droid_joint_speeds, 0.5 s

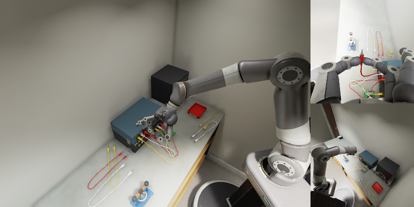R joints 62 21 21 107 27 57 -33, 579 -271 346, 56 31 -77, 57 -81 10, 4, tips 0 -16 158, 30 109 168, 0 11 160, -30 116 165. Torso joints 822. Base. Camera 671 211 1017, -15 -73 -67, -98 20 -1

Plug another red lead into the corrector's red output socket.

[0.20, -0.43, -0.08, 0.30, 0.52, -0.06, 0.06, 1.00, 0.000, 0.004, -0.004, 0.000, -0.006, 0.005, 0.000, -0.006, -0.006, 0.000, -0.015, 0.010, 0.000, 0.000, 0.000, 0.000]
